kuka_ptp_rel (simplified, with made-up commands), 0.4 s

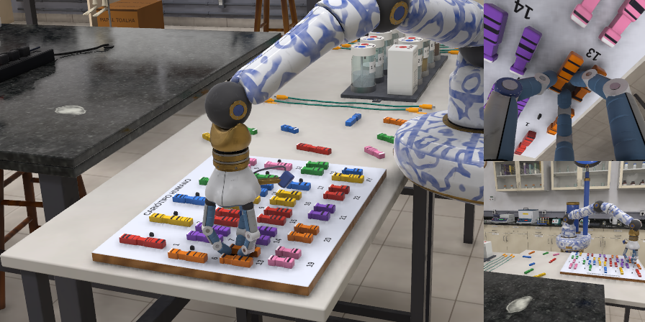R joints -65 63 -15 56 15 62 -40, 391 523 887, 1 0 -100, -2 100 0, 17, tips 0 -18 147, 14 8 146, -14 8 146. Torso joints 578. Base. Camera -128 1631 1506, 38 -85 -35, -92 -39 -5

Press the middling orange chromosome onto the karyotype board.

GRIP(14.3)
SET_thumb({thumb_x 0.0, thumb_y -2.4, thumb_z 1.3})
SET_index({index_x 1.4, index_y 2.5, index_z 1.0})
SET_middle({middle_x -0.6, middle_y 1.2, middle_z 0.7})
